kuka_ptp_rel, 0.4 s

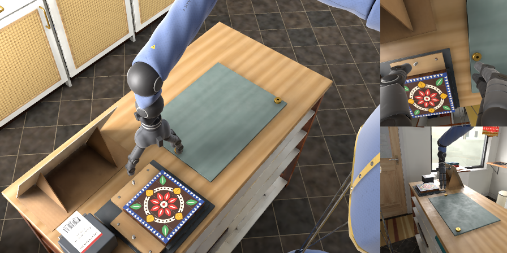R joints 91 22 -114 101 -66 -4 -65, 719 -45 91, 1 0 -100, -61 -79 0, 147, tips 0 -87 177, 15 82 178, -15 83 178. Torso joints 864. Base. Camera 396 609 1189, 18 -58 -79, -95 -31 1

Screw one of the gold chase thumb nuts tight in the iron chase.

PTP_REL {A1 -1.64, A2 8.51, A3 0.38, A4 6.59, A5 -0.52, A6 -4.02, A7 12.89}
GRIP(116.1)
SET_thumb({thumb_x 0.0, thumb_y 11.9, thumb_z 0.3})
SET_index({index_x 0.0, index_y -16.3, index_z 0.1})
SET_middle({middle_x 0.0, middle_y -16.4, middle_z 0.3})
SET_torso({t1 7.2})
